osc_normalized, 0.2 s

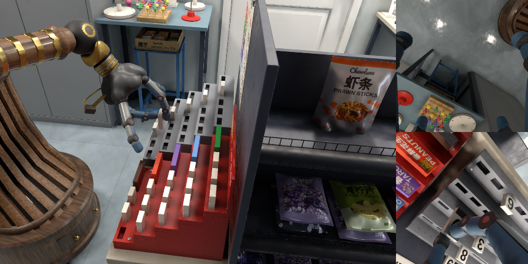R 732 -78 143, 60 11 -80, -19 98 0, 195, tips 0 -142 158, -11 -1 160, 0 140 160, -31 0 185. L 426 615 403, 0 0 -100, 0 -100 0, 195, tips 0 110 179, 110 0 179, 0 -110 179, -110 0 179. Camera 1040 -727 665, -21 75 -62, 96 29 4

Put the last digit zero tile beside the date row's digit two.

[0.009, -0.288, -0.014, 0.000, 0.000, 0.000, -1.00, 0.000, 0.000, 0.000, 0.000, 0.000, 0.000, 0.000, 0.000, 0.000, 0.000, 0.000, 0.000, -0.001, 0.000, 0.000, 0.000, 0.000, 0.000, -1.00, 0.000, 0.000, 0.000, 0.000, 0.000, 0.000, 0.000, 0.000, 0.000, 0.000, 0.000, 0.000]
